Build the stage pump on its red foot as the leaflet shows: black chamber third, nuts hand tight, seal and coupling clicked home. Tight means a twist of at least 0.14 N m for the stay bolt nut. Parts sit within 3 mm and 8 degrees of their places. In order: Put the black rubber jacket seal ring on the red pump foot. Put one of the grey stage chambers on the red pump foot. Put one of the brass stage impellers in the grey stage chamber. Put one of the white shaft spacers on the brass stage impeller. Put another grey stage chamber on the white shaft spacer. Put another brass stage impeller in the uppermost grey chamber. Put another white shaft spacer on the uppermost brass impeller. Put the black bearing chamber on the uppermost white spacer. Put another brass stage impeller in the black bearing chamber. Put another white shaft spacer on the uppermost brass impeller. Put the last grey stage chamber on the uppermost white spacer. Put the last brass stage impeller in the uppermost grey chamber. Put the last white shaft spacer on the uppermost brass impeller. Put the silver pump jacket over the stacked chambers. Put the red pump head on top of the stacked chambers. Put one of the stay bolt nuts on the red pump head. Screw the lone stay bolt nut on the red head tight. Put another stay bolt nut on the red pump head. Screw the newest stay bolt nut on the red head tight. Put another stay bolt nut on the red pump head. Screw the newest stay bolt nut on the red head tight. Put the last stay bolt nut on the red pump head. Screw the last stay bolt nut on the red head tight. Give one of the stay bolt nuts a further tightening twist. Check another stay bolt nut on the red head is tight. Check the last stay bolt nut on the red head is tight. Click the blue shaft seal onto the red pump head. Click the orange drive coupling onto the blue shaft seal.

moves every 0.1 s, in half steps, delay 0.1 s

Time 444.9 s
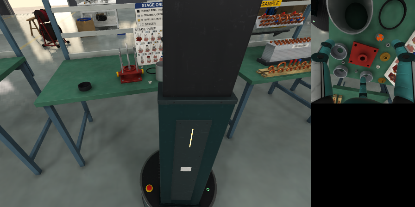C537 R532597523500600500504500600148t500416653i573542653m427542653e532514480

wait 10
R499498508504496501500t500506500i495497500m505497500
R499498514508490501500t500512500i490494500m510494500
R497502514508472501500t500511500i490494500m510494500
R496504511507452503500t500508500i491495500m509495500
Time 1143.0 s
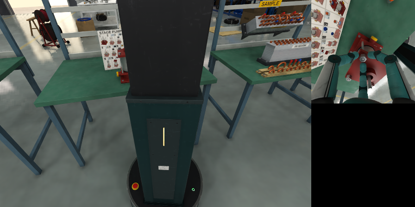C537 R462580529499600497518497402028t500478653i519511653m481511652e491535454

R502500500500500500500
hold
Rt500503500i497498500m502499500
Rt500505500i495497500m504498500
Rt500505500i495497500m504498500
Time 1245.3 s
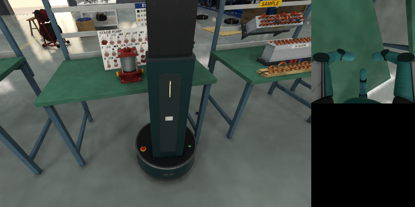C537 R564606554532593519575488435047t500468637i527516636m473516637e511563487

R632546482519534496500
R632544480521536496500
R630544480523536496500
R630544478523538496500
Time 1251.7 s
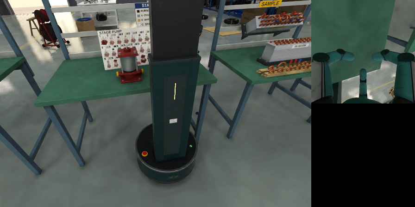C537 R568616530532595498589469465047t500468637i527516636m473516637e514563485

B478499566
B476498571
R500500500500498500500 B475498576
B474498579
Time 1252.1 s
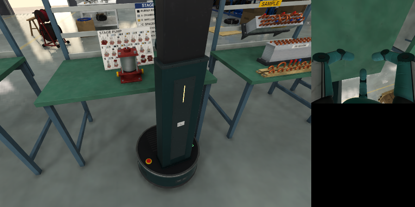C537 R556616530532595504594469484047t500468637i527516636m473516637e512563476

B473498581
B472498584
B472498584
B472498585
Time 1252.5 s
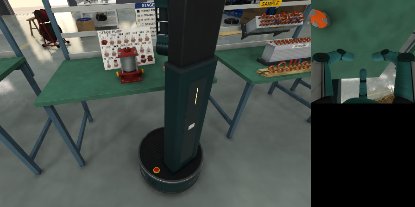C537 R543616526530595512595469507047t500468637i527516636m473516637e513563464

B472498585
B472498583
B473498580
B474498577
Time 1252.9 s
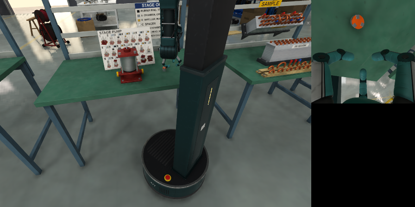C537 R530616520526595519590469530047t500468637i527516636m473516637e517563451

B476498573
B478498568
B479498562
B481498555
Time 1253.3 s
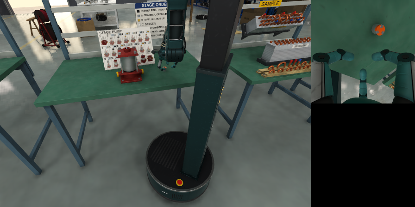C537 R520616512522595524582469549047t500468637i527516636m473516637e522563442

B484499548
R502500500 B487499540
B489499533
B491499526
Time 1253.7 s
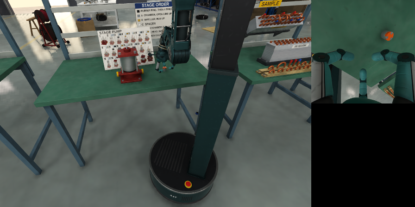C537 R516616505518595527574469559047t500468637i527516636m473516637e527563436

B494499517
R500500500500502500500 B497499508
B496499503
R500500502 B490499502
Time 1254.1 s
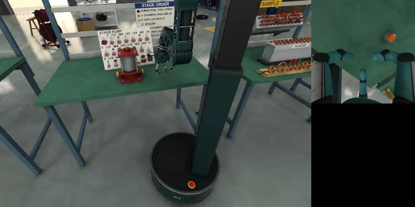C537 R515616503517595527572469562047t500468637i527516636m473516637e529563434

B480499503
B470499503
B460499503
B451499504
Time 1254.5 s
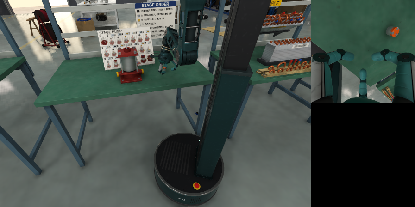C537 R522616500517595528571469563047t500468637i527516636m473516637e536563432

B444500505
B439500506
B435500509
B431499511
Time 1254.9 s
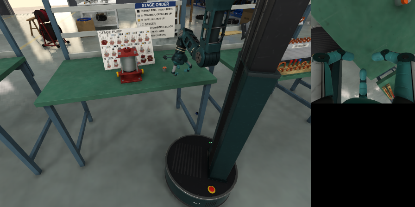C537 R544616493516595528569469565047t500468637i527516636m473516637e558563425

B429499511
B430500510
B431500510
B434500511
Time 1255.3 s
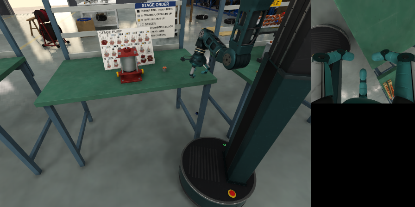C537 R570616484515595529567469567047t500468637i527516636m473516637e586563417

B438500511
B444500510
B451500510
B459500508
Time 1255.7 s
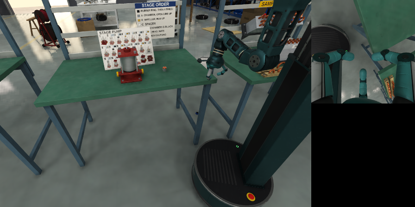C537 R593616477514595529565469569047t500468637i527516636m473516637e612563411

B468500506
B477500504
B487500503
B495500500
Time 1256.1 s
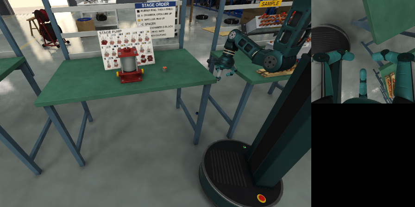C537 R604616474513595529564469570047t500468637i527516636m473516637e626563407

B499500495
B498500486
B496500477
B494500467
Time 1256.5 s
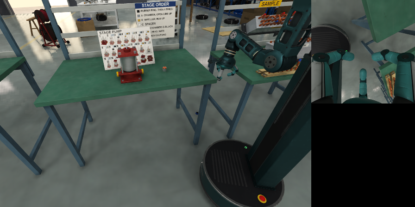C537 R606616475515595529566469569047t500468637i527516636m473516637e628563407

B493500459
B491501451
R500500500 B490501444
B488501438
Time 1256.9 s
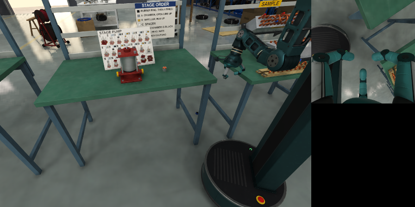C537 R620616479518595527574469560047t500468637i527516636m473516637e631563409

B487501432
B487501427
B486501422
R502500500 B485501420
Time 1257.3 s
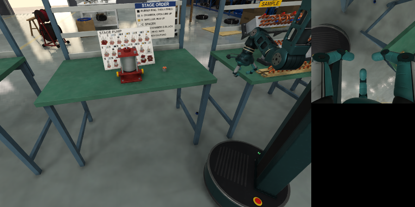C537 R641616481523595523585469544047t500468637i527516636m473516637e638563411

B485501417
B485501415
B484501414
B484501414
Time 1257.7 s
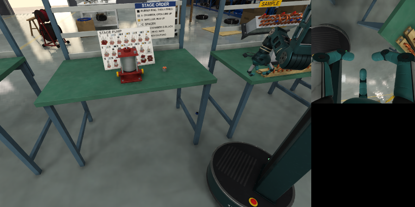C537 R667616479528595516593469522047t500468637i527516636m473516637e646563411

B485501415
B485501418
B486501421
B487501425
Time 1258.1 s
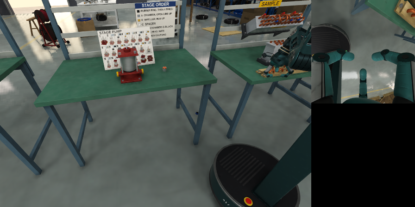C537 R691616470531595509595469499047t500468637i527516636m473516637e655563409

B487501430
B488501436
R498500500 B489501443
B491501450
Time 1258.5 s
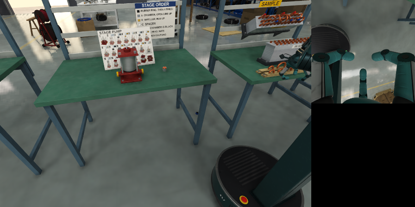C537 R709616458532595503593469480047t500468637i527516636m473516637e661563406

B492501458
B494501465
B495501473
B497501482
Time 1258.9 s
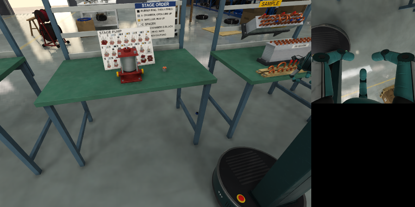C537 R718616450532595499590469469047t500468637i527516636m473516637e665563403

R498500502 B498501491
hold
hold
R498500500500498500500 B500500500
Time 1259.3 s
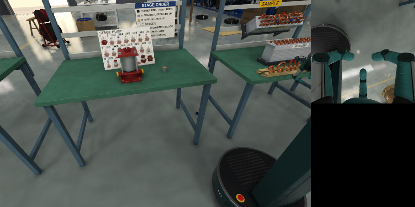C537 R719616448532595498589469467047t500468637i527516636m473516637e666563402

R494502499500486498500
R490504500501472494500
R480508500498448489500
R471512501497428485500
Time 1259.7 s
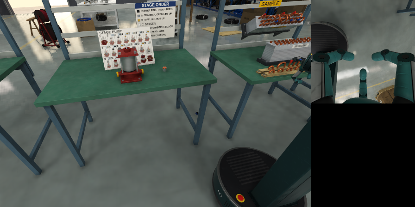C537 R718616448535594503592467480047t500468637i527516636m473516637e665563401

R467510500494416480500
R465508500490414478500
R467504500486414479500
R471502501482412478500
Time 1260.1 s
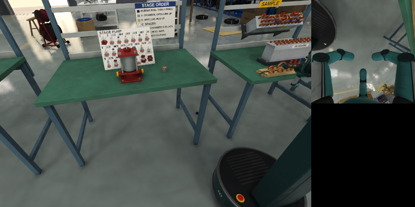C537 R711618449541589521581454537047t500468637i527516636m473516637e659563395

R473498501480414478500
R473496503477414479500
R471492503474416479500
R471488505472416478500
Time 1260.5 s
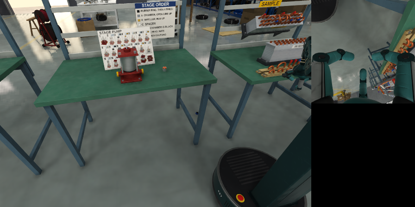C537 R706618449537587532535455582047t500468637i527516636m473516637e657562389

R471486505471416480500
R470484507469416482500
R470478509468416484500
R468476510468418484500
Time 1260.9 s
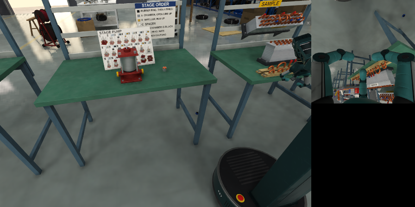C537 R699614451529590533473475593047t500468637i527516636m473516637e660562385

R466474510466418485500
R463472511463418489500
R463468513463418493500
R461468515464416495500
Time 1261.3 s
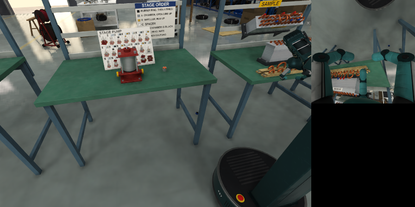C537 R691609453519595523423500564047t500468637i527516636m473516637e664562385

R459468515466414498500
R459466515465416502500
R461466515467416504500
R462466515468414506500
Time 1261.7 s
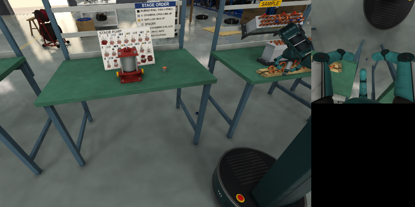C537 R683601456510599507401510506047t500468637i527516636m473516637e666562388

R462466515470414510500
R461466515471416513500
R463468513475418516500
R467470512476422518500
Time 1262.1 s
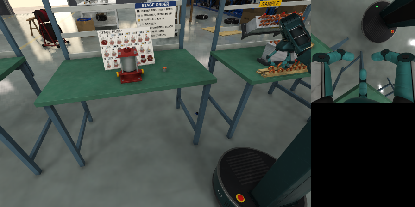C537 R674594458503599489416497445047t500468637i527516636m473516637e665563394

R476476510483440515500
R484486507490462510500
R493494503495482505500
hold
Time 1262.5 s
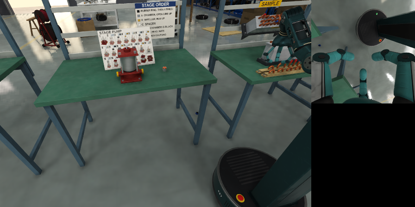C537 R670590460500598479444483419047t500468637i527516636m473516637e665563401

hold
hold
R500502500
R500508500e500508500
R500516500e500516500
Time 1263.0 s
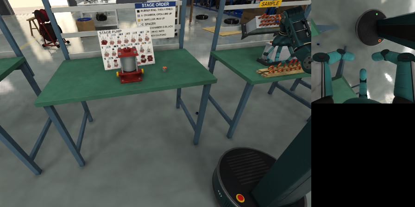C537 R670590460500598479444482419047t500468637i527516636m473516637e665563401

R500524500e500526500
R500530500e500532500
R500538500e500538500
R500546500e500542498
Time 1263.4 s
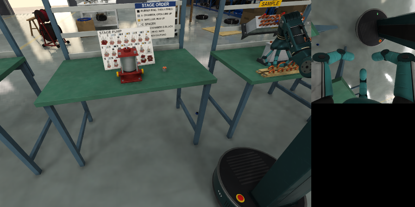C537 R670596460500598479444482419047t500468637i527516636m473516637e665568401

R500552500e501544494
R500550500e501544496
R500546500e500544498
R500542500e500544500
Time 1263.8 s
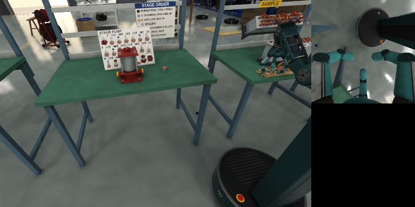C537 R670607460500598479444482419047t500468637i527516636m473516637e665577400

R500542500e500544500
R500542500e500544500
R500544500e500544500
R500544500e500544500
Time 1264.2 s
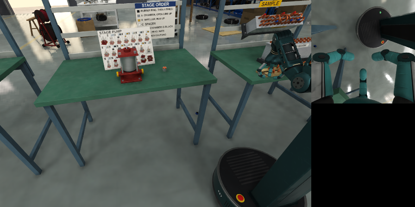C537 R670616460500598479444482419047t500468637i527516636m473516637e665586400

R500546500e500544498
R498542500e500542500
R498540500e500542500
R500538502e500542502
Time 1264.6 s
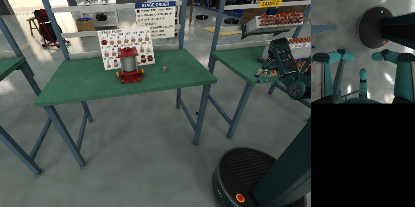C537 R669625460500598479444482419047t500468637i527516636m473516637e665596400

R500542500e500542500
R500542500e500542500
R500542500e500542500
R500542500e500542500
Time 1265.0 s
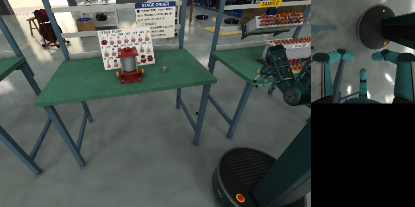C537 R669634460500598479444482419047t500468637i527516636m473516637e665605400

R500542500e500542500
R500542500e500542500
R500540500e500542500
R500540500e500542500
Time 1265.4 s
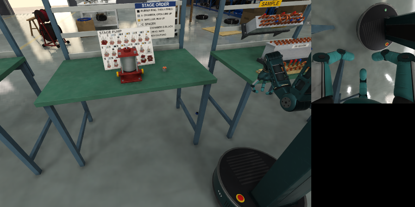C537 R669643460500598479444482419047t500468637i527516636m473516637e665613400

R500540500e500542500
R500544500e500542500
R500542500e500542500
R500540500e500542500
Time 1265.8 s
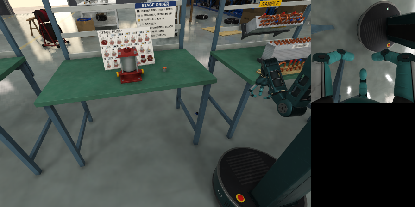C537 R669652460500598479444482419047t500468637i527516636m473516637e665622400

R500540500e500542500
R500542500e500542500
R500542500e500542500
R500540500e500542502
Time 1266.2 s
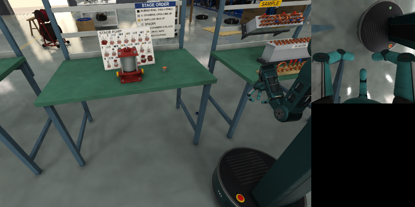C537 R669661460500598479444482419047t500468637i527516636m473516637e665631400

R500534500e499542504
R500524500e499538506
R500516500e499524504
R500508500e500510500
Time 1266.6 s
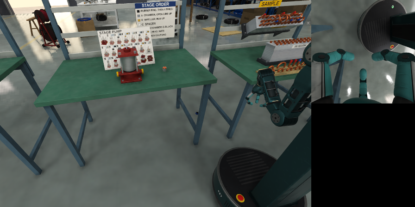C537 R669667460500598479444482419047t500468637i527516636m473516637e665640401

hold
hold
R500504500
R500508500
R500514500e500514500
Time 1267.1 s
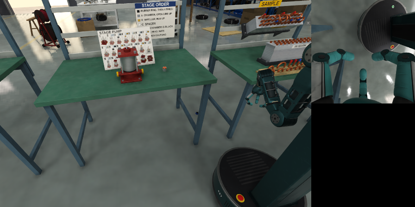C537 R669668460500598479444482419047t500468637i527516636m473516637e665641401

R500522500e500526502
R500528500e500534502
R500536500e500536500
R500544500e500540498
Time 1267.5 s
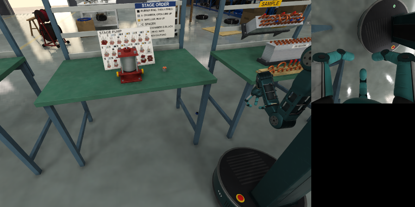C537 R669672460500598479444482419047t500468637i527516636m473516637e665645401

R500552500e501542494
R500552500e501542494
R500546500e500542498
R500542500e500542500
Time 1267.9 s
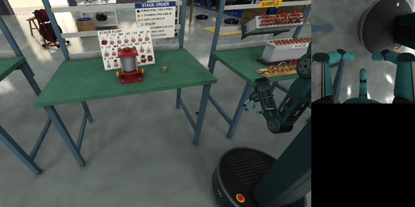C537 R669682460500598479444482419047t500468637i527516636m473516637e665654400

R500542500e500542500
R500544500e500542500
R500540500e500542500
R500542500e500542500
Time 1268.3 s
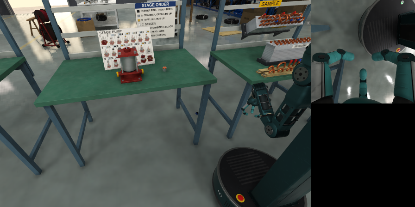C537 R669692460500598479444482419047t500468637i527516636m473516637e665663400

R500540500e500542500
R500540500e500542500
R500542500e500542500
R500542500e500542500
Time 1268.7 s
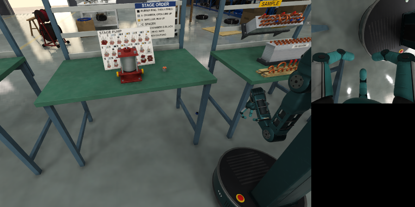C537 R669700460500598479444482419047t500468637i527516636m473516637e665672400

R500542500e500542500
R500542502e500542500
R500542500e500542500
R500540500e500542500
